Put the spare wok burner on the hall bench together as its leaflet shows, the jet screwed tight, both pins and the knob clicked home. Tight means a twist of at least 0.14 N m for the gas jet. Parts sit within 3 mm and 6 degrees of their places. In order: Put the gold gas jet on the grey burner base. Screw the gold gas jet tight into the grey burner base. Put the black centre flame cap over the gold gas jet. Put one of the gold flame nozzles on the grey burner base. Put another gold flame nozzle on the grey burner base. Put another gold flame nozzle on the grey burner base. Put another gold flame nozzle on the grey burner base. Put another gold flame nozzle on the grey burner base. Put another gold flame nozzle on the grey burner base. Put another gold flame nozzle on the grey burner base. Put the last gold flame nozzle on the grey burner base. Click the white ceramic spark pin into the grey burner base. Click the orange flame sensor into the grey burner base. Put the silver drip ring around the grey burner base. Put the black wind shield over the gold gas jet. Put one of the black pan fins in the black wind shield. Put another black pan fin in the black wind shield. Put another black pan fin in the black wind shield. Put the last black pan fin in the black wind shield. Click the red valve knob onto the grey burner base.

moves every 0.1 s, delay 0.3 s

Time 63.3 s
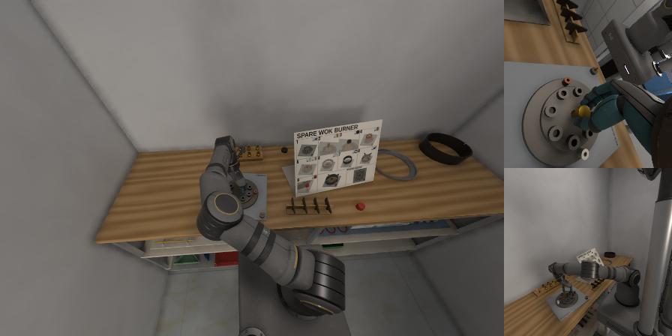C549 R489658356489598518552521417023t513521605i521556605m505556604e484591292

Ri500501500m500500501
R501499501500495500500m500501501
R502499501500475500500
R502499502500453500500i499500500m500501500e492497479
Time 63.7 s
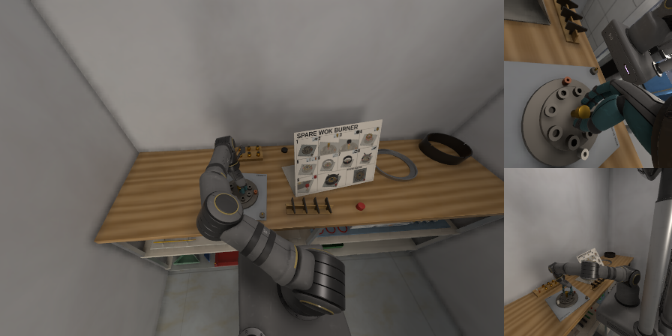C549 R488658356489598517552521417029t513518605i521559605m505558604e484591292

R503499502500436500500
R502499502500428500500
R502499503500426500500t500501500
R501499502500425500500
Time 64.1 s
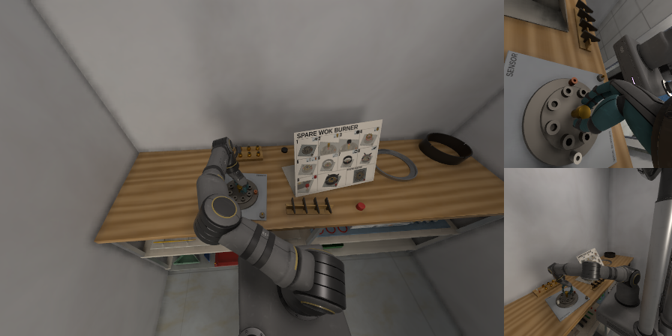C549 R488658356484598514575521437030t513518605i520560605m505560605e483590289

R501499502500425500500e507472469
R500500502500425499500
R500500502501425499500
R499500502501426500500
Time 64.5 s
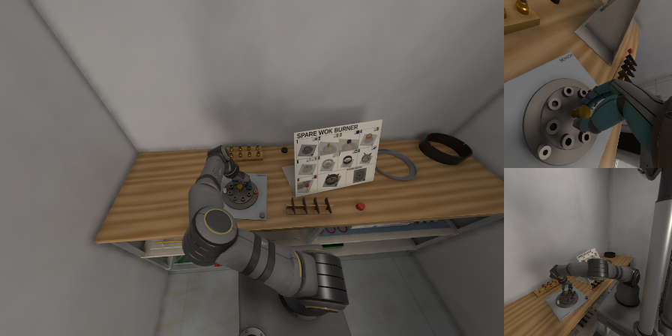C549 R489658357478598497597522511029t513519605i520560605m505560605e482585279

R499500501500426500500
R499500501500426500500
R498500500500426500500
R498499500501425501500
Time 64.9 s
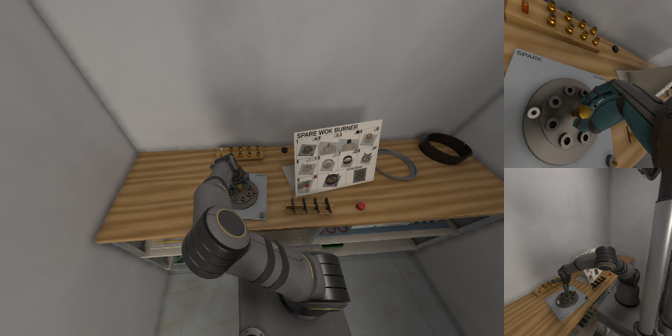C549 R489658357488598482557522580029t513519605i520560605m505560605e488573273

R498497500501425502500
R498495501501425502500
R498494502501426502500e545497534
R498495501501426502500e530505531
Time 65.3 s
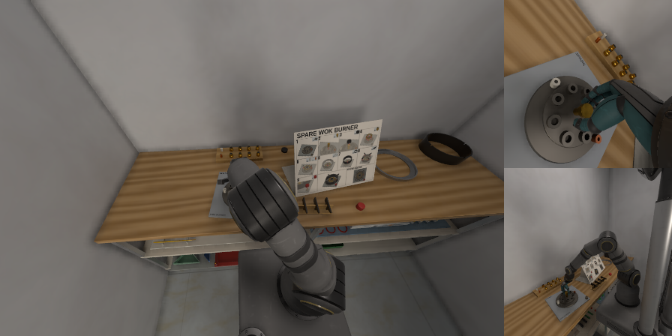C549 R488659356505597478480523595029t513519605i520560605m505560605e507559282

R499497500500425502500
R499499499499425502500
R500499498498425502500
R501500497498426502500
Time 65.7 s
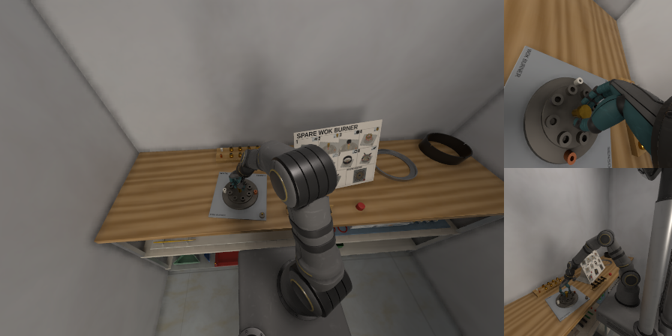C549 R488658356520597490416522550029t513519605i520560605m505560605e523556293

R502500498498426501500
R503500498499426501500
R503500499499426500500e489523520
R503500499499431500500
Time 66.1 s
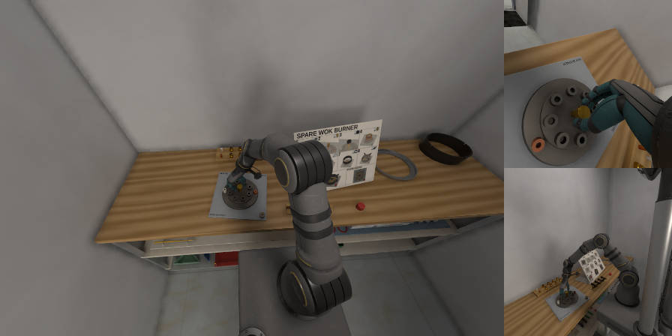C549 R488658356520598507407521470029t513519605i520560605m505560605e526561303

R502500499499451500500
hold
R501499500
hold
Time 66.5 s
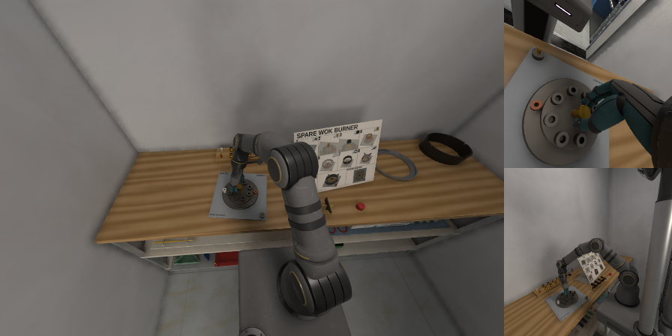C549 R488658356509598519457521412029t513519605i520560605m505560605e524568310

hold
Rt499501500i500499500m500499500
Rt499505500i500495500m500495500
Rt500505500
Rt500505500i500495500m500495500
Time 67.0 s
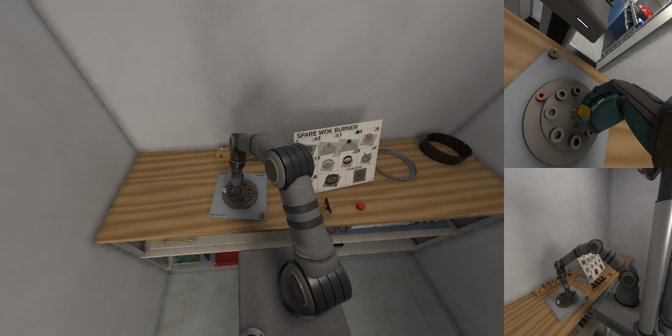C549 R488658356506598519470520407029t513519605i520560605m505560605e522570311

Rt500500499i500494500m500495500
Rt500505499i500497499m500498499
Rt501513496i499495498m500495497
Rt502521494i499492497m500493496
Rt502522493i499491497m500492497
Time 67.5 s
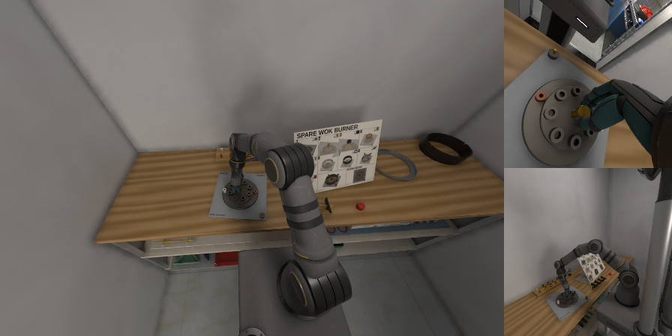C549 R488658356506598519470520407021t512521605i520554606m505555606e522570311

R501499500500514500500i499490497
R500499500501536500500t502520493i498490497m499491497
R500500500501557500500
R499500501500569500500t504520493
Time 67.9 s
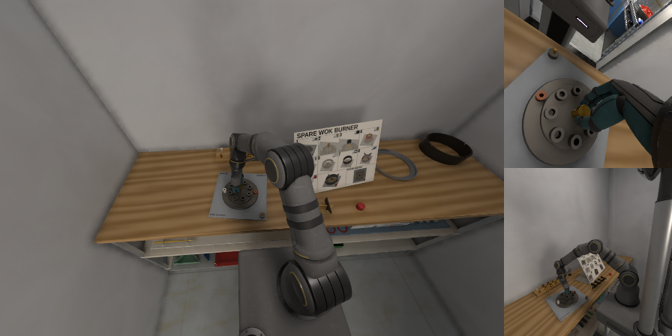C549 R488658356506598519470520407019t513524604i520554605m506554605e522570311

R499499502500573500500
R500499502500574500500e503478475
R500499502500575500500
R501500502500575500500
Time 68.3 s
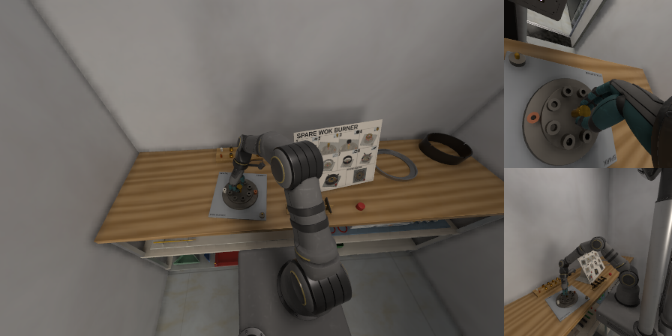C549 R488658356517598513423521440018t512523604i520554605m505554605e525566308

R501500502500575500500
R502500502501574500500
R503500502501574500500
R503500501501574500500
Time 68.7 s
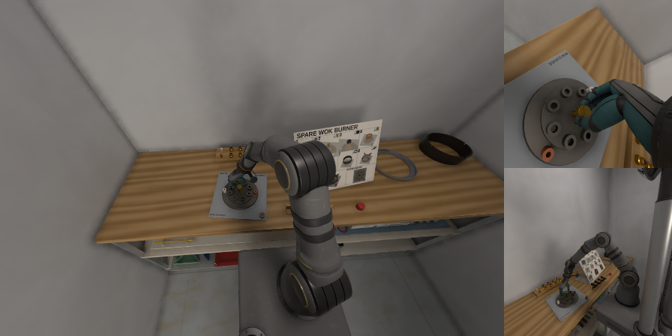C549 R488658356521598496404521517018t512523604i520554605m505554605e526559300

R503501501500574500500
R503501500501575499500e437515458
R503500500501575499500
R503499500502575498500
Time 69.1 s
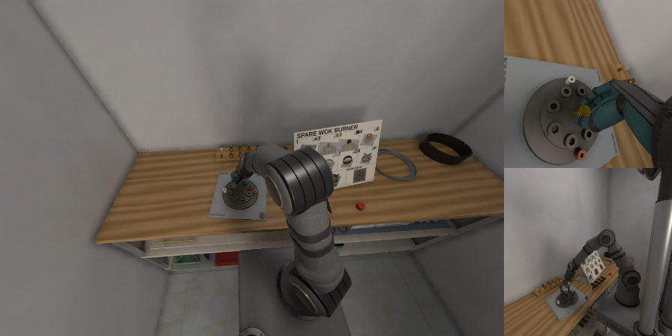C549 R488658357511598481448522583018t513524604i520555605m505554605e520556291

R503499500502574498500e434548466
R503499499501574498500
R502499499501574498500
R502499499501575499500
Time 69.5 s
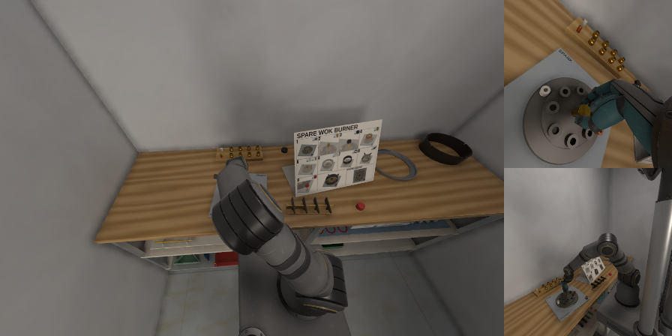C549 R489658357493597479526522594018t513524604i520555605m505554605e501561279

R502500498500575499500
R502500498500575499500
R501500498499574499500
R501500498499574499500e498527536
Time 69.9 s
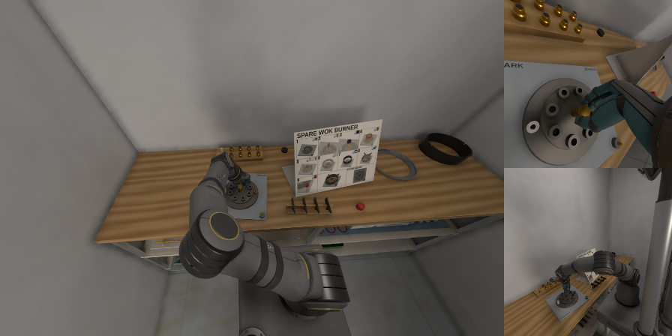C549 R489658357480598491587522544018t513524604i520554605m505554605e486577273

R501500498499574500500
R500500498499574500500
R500500499499560500500
R501500499498538500500
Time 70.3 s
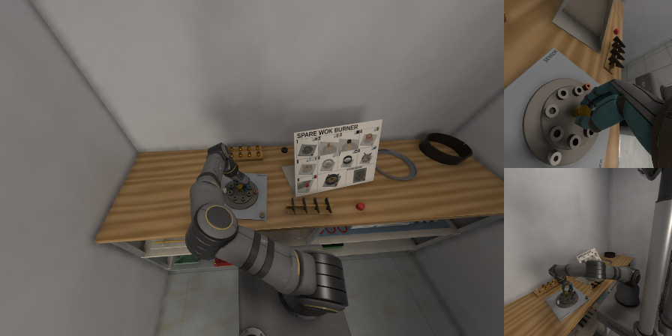C549 R489658356480598509591522465018t513524604i520554605m505554605e482587282

hold
hold
hold
hold
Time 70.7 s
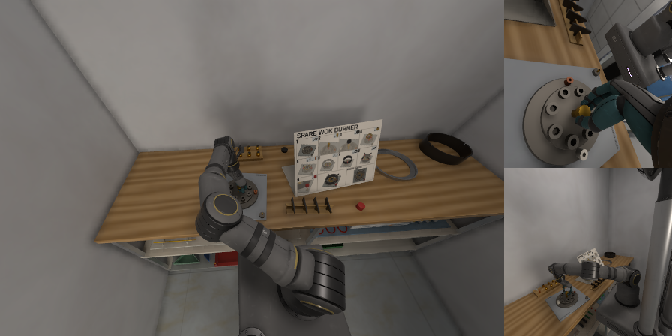C549 R489658356489598518554521419018t512524604i520554605m505554605e484591291

Rt502514496i499493498m500495498
Rt500504499i500498499m500498499
Rt500499500i500501500m500501500
Rt500499500i500502500m500501500
Rt501499500i500502500m500502500
Rt501499500i500503500m500503500
Rt501497500i500504500m500504500
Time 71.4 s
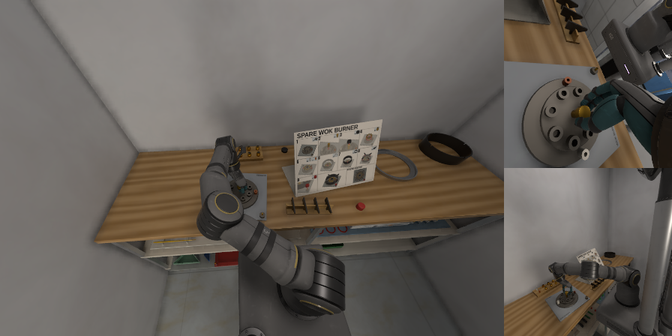C549 R489658356489598518552521417022t512521604i520555605m505555605e484591292

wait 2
Rm500501500
R501499501500495500500t500501500
R501499501500478500500t500501500m501501500e495501491
R501499501500459500500
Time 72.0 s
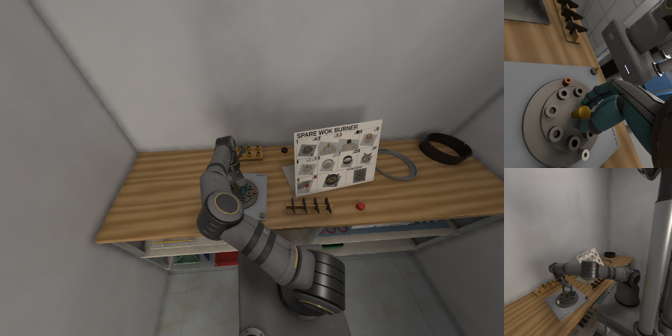C549 R489658356489598517552521417029t513518604i520559605m505559605e484591292

R502500501500445500500
R502499502500438500500
R502499502500436500500
R501499502500436500500e498483468
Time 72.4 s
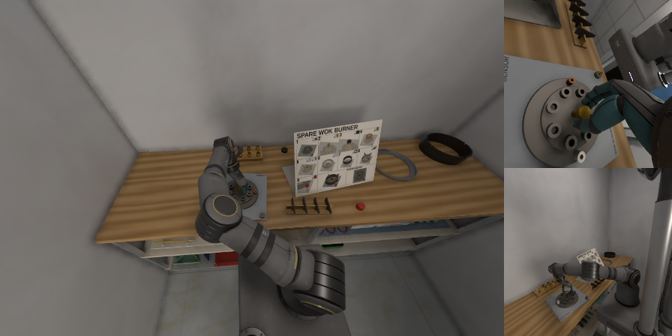C549 R489658356486598515567521429029t513519604i520560605m505560605e483591290

R501500502500436500500
R501500502500436499500
R500499502501436500500
R500499501501436500500
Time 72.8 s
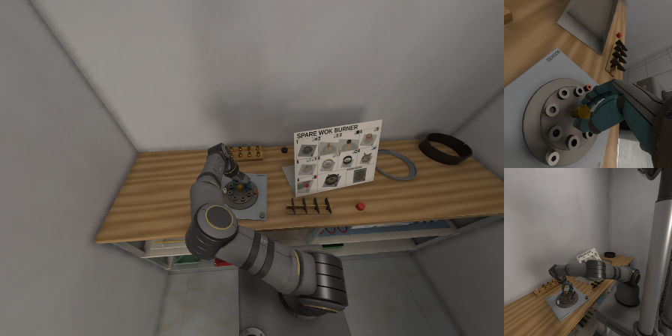C549 R489658357479598502597522488029t513519604i520560605m506560605e482586281

R499499501500436500500
R499500501500440499500
R500500501501457499500
hold
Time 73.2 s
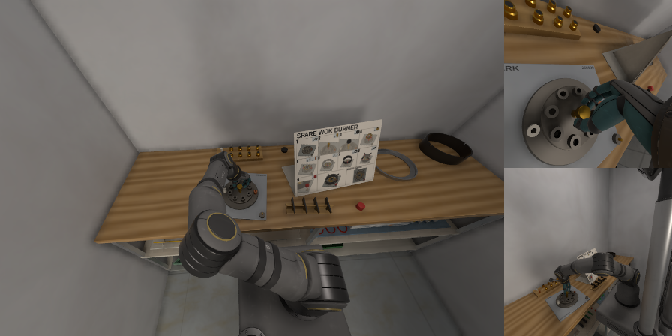C549 R489658357482598488581521555029t513519604i520560605m506560605e485577273

hold
hold
hold
Rt500501500
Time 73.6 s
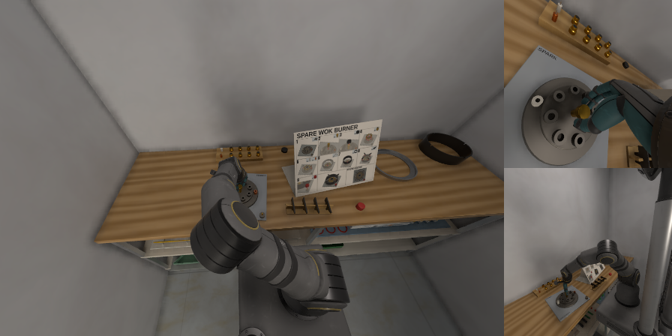C549 R489658357492598481542520589029t513519604i520560605m506560605e493567274

Rt500505500i500496500m500495500
hold
Rt500505500i500496500m500495500
Rt500499500i500495500m500495500
Rt500501500i500499500m500499500
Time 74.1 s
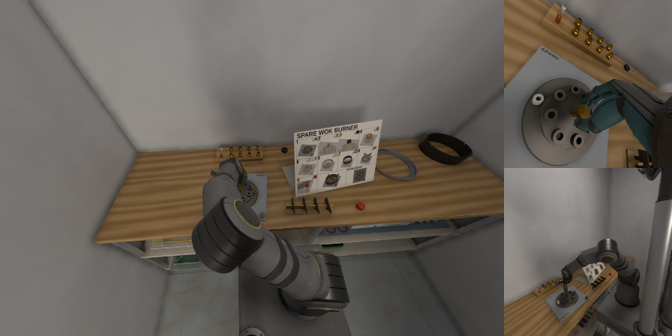C549 R489658357492598482540520589025t513521604i520558605m506558605e494567274

Rt501511497i499496499m499496498
Rt502522493i498492497m499492496
Rt503526490i498488496m499489495
R501499501499510501500
R502499501499526501500i498487496m500489496
R502499501499541500500
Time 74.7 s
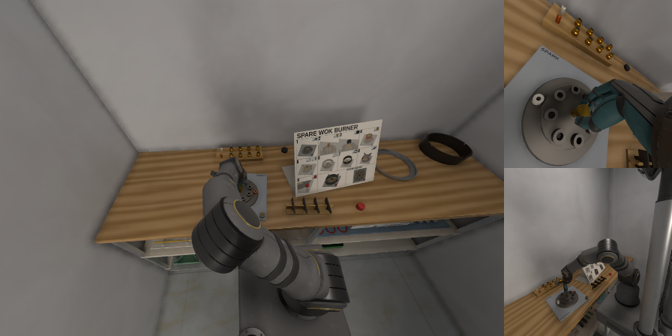C549 R489658357492598482540520589019t512524604i520555605m505554605e494567274

R502499500500550500500e472536497
R502499500500553500500t503525490
R502499500500554500500
R502499500500552500500
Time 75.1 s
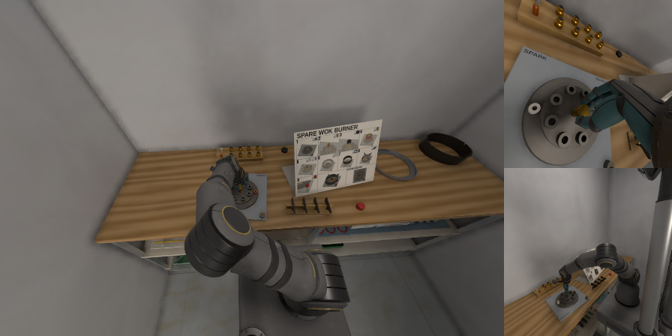C549 R489658357486598484563521574018t512524604i520555605m505553605e490571273

R501499499500549500500
R502499499500547500500
R501499499500545500500
R501499499499545500500
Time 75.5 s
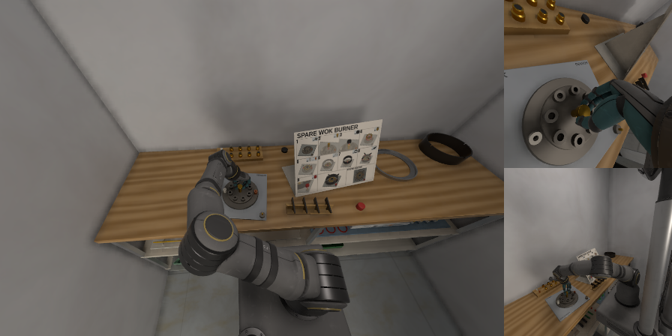C549 R489658357480598494594521527018t511524604i520554605m505554605e483581275

R501499499499544500500t509525490i498489496
R501499499499536500500
Rt512525491
hold
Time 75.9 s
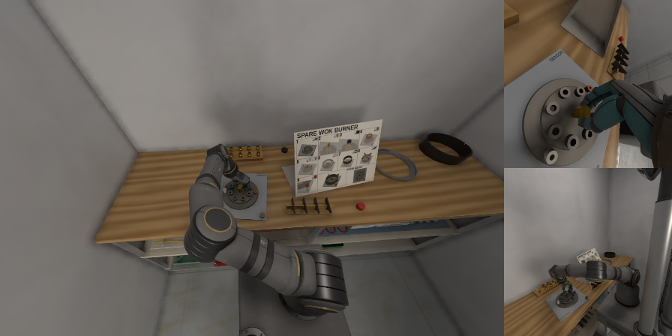C549 R489658356480598505595521478017t506525604i520554605m505554605e482587281

hold
R502499501500501501500t513525490
hold
R502499501500504501500e499503501
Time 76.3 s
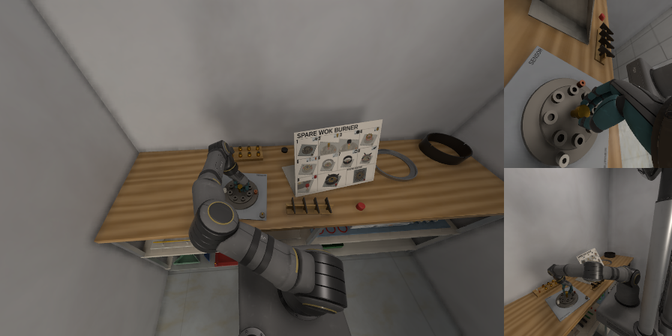C549 R489658356482598509587520455016t507525604i520554605m505553605e482589286

R501499501500516501500t514525490
R501499501500530500500
R501499501500541500500
R502499502501542500500t515524490i498487496
R503499502500531500500
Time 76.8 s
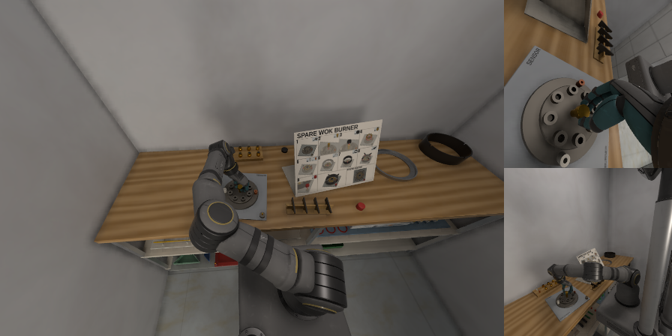C549 R489658356482598510585520451016t507525604i520554605m505552605e482590286

R504499503t516522490i498486495m500495497
hold
hold
R506499504501501501500t518521491i497485495m499496499
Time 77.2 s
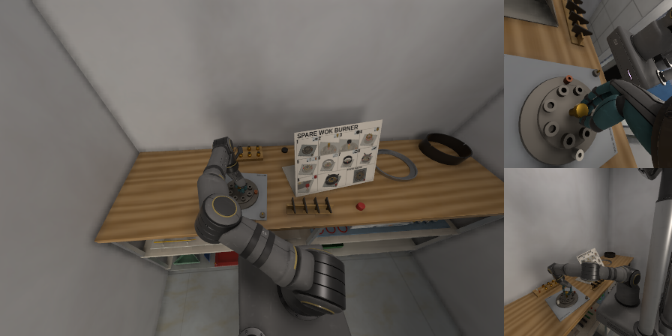C549 R488658356488598517557520421011t507528603i520555605m505548603e484591291

hold
hold
Rt515521491i499486495m500498499
Rt509510497i500493498m500499499
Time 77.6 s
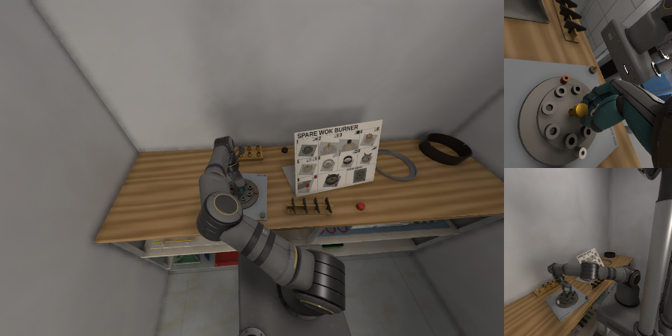C549 R488658356489598516553520417010t507529603i520554605m505548603e485592292

Rt500499500i500501500m500501500
hold
Rt502498500i499502500m500502500
Rt503498500i500502500m500502500
Rt503498500i500503500m500503500
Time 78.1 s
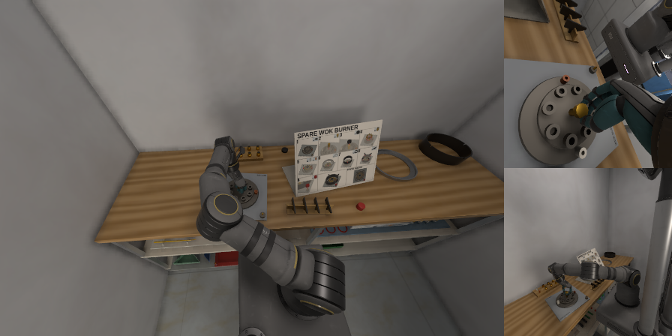C549 R488658356489598517552520417011t505528603i519555605m504548603e485591292

Rt506494501i500505500m501508501
Rt509494501i501503500m501509501
Rt509494501i501500500m502509501
Rt504498501i501499500m501504501
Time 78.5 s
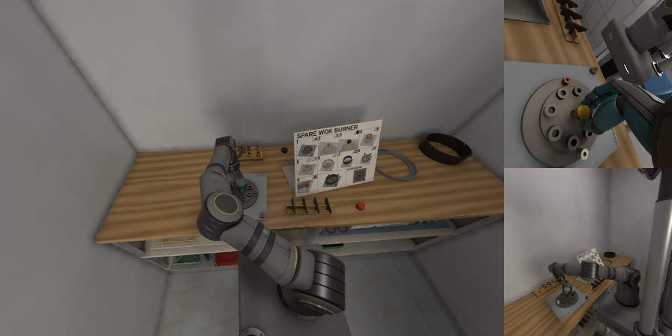C549 R489658356489598517552521417020t504523603i519558605m504552604e484591292

R500499500500487500500m500500501
R501499501500467500500t499502500e494499486
R502499501500449500500
R502499502500440500500
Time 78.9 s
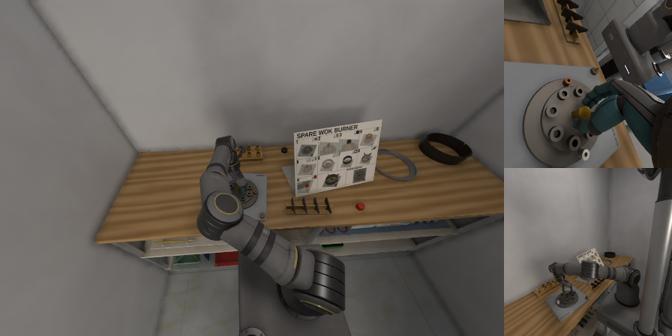C549 R489658356489598517552521417032t514517604i520560605m505562605e484591292

R502499502500436500500
R502499502500435500500e496484467
R501500501500447500500
R501499501500467499500
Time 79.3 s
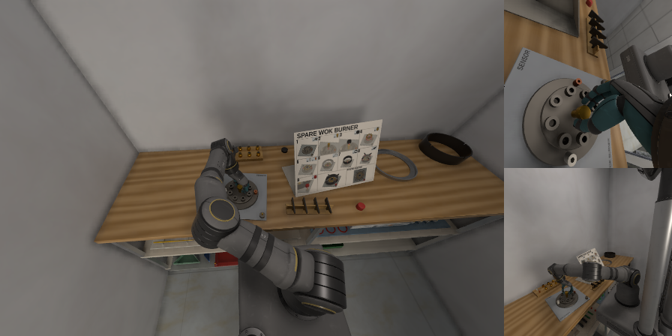C549 R489658356482598511583521448030t513518604i520560605m505561606e482590287

hold
hold
R501500500
hold
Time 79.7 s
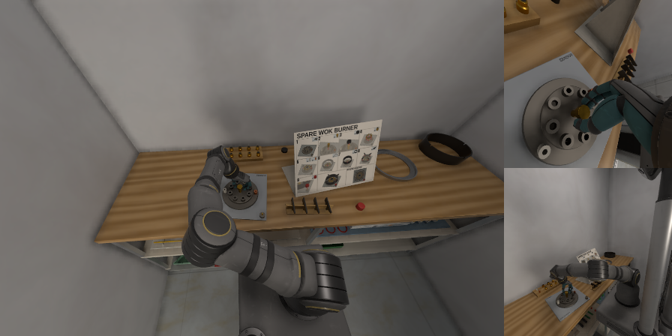C549 R489658356479598498598521505029t513518604i520560605m505560606e482586278

Rt500502500i500497500m500496499
Rt500504500i500496500m500494499
Ri500496500m500495500
Rt500504500i500496500m500496500
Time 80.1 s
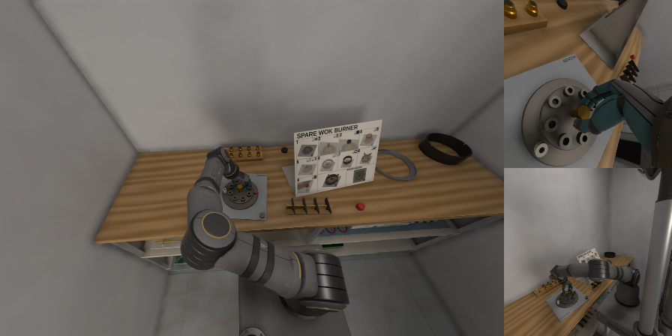C549 R489658356480598498597521509029t513519604i520560605m505560606e482585277

Rt500499500i500496500m500496500
Rt500499500i500499500m501500500
Rt501510498i499496499m500496498
Rt502521494i499492497m500492496
R501500500500502501500t503526491i498489496m499489495
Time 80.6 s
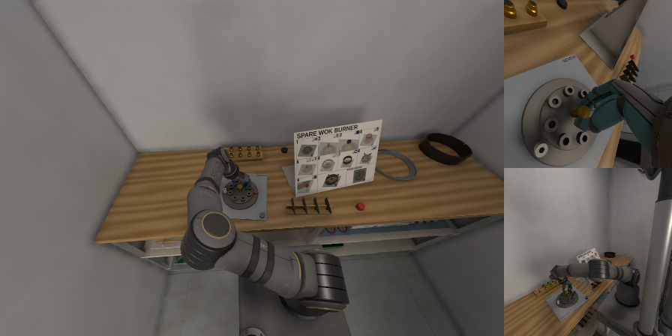C549 R489658356480598498598520509022t513520604i520555605m505554605e481585277

R501500500500511501500
R501500500500522500500t503524491i498488496m499488495
R501500499500530500500
R501500499500533500500
R501500499500534500500m501489496
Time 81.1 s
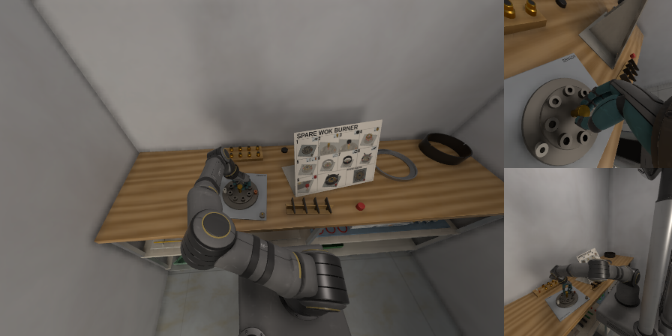C549 R489658356479598499598521506018t512523604i520554605m505553604e482585278

R501500499500532500500
R501500499500523500500t509524491
hold
hold
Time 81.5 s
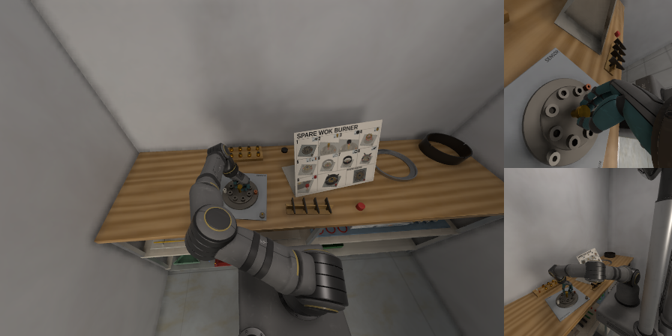C549 R489658356480598506594521473017t508524604i521553605m505553604e482588282

Rt512524491
hold
Rt513525490
R501500501500509501500
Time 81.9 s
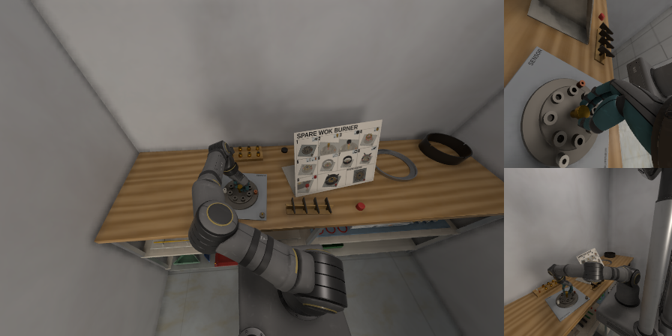C549 R489658356482598510587520455016t507524604i521552605m506552605e482590285

R501500501500523501500
R501500501500536501500e504508517
R501500501500544500500t514525490
R501500501500538500500
R502500502500525500500t516524491i497488496
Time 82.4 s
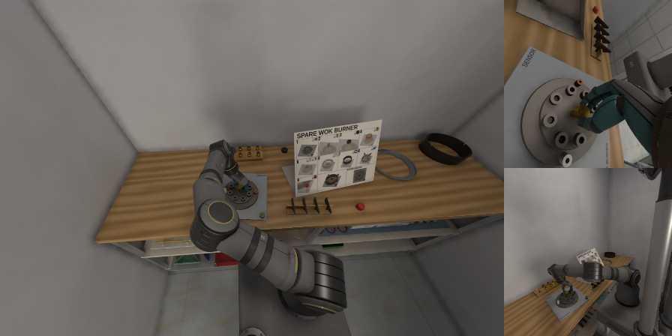C549 R489658356483598512580521444016t507524603i521553605m506552605e482590286

hold
Rt517522491i497486495m499493497
hold
hold
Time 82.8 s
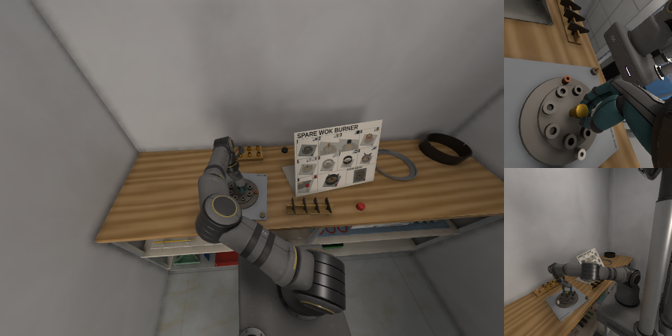C549 R488658356489598517555521419012t507527603i521554605m506549604e484592291

Rt513516495i498490497m500496499
Rt504505499i499497499m500499499
Rt500499500i500501500m500501500
Rt501499500i500501500m500502500
Rt502498500i500502500m500502500
Rt503498500i500503500m500502500
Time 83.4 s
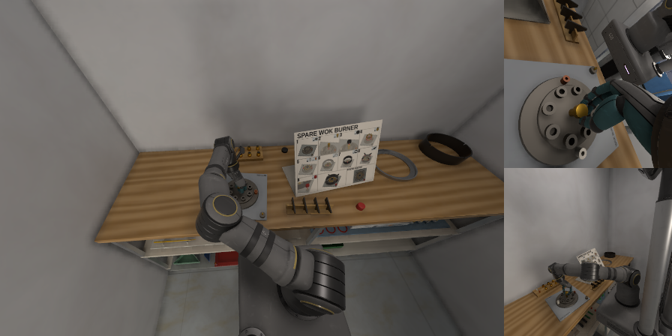C549 R488658356489598517553521418012t506526603i520554605m505548604e484592292

Rt504495500i500506500m501507500
Rt506495501i500504500m501508501
Rt508495501i500502500m501509501
Rt505498501m500504501
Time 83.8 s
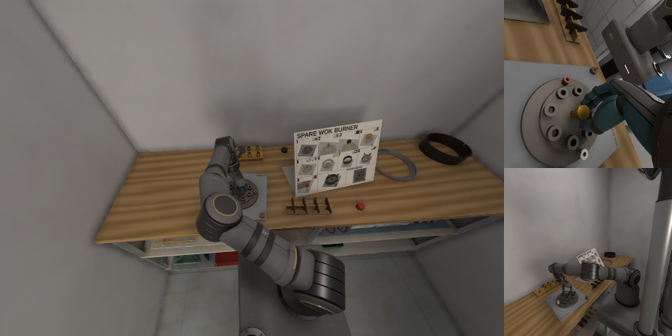C549 R488658356489598518552521417019t505523603i520556605m505552604e484592292

R501499500500495500500m500501500
R501499501500478501500t500501500m500499500
R502499501500458501500
R502499501500444500500e492493475
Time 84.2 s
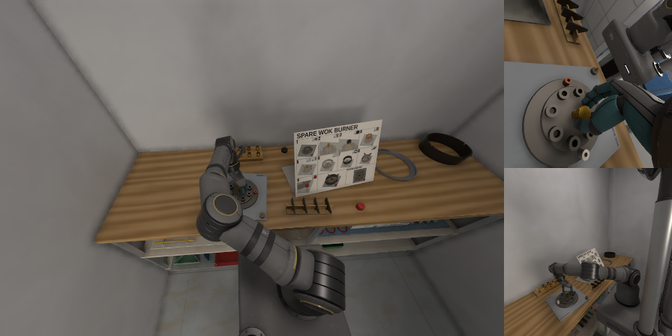C549 R489658356489598518552521417031t513517604i520560605m506561605e484592292

R502499501500437500500
R501499502500435499500
R501499502500439500500
R501500501500457499500
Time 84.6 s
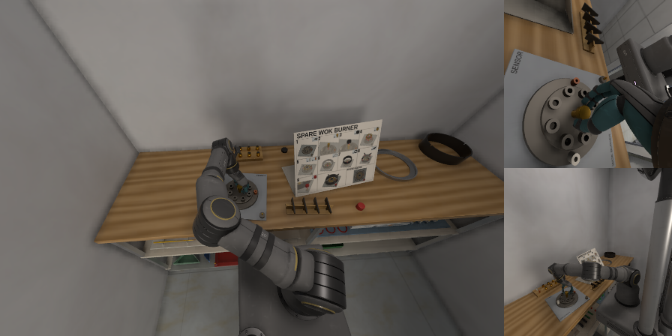C549 R489658356483598513578522441030t513518604i520560605m506560605e483590287

R501500501500476499500
Re498501494
hold
hold
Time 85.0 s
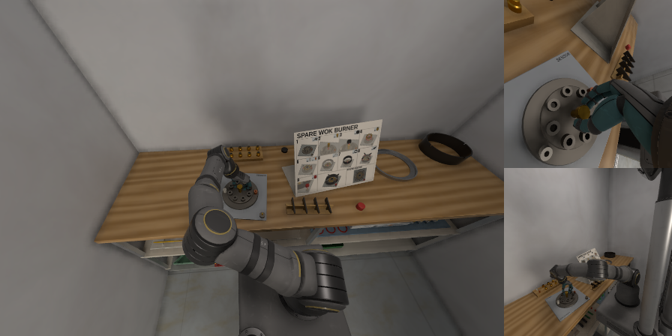C549 R489658357479598500598521501030t513518604i520560605m506560605e482585279

hold
Rt500499500
Rt500504500i500496500m500496500
hold
